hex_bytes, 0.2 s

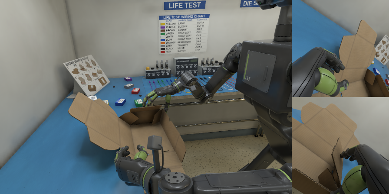R 34 372 757, -44 89 -13, -85 -46 -25, 96, tips 15 -12 123, 21 99 126, 4 106 125, -12 107 122, -28 104 102. L -53 343 420, 3 21 98, 98 -20 1, 25, tips 15 -28 124, 21 -67 125, 4 -69 125, -12 -69 121, -28 -71 109. Base. Camera 1365, -2 38 93, 100 4 0

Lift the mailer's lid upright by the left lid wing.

80080080080080080020180080080080580D7F780080080080080080080080080080373073C972A675AAB45800800800800800800800800800800800800800800800800800800
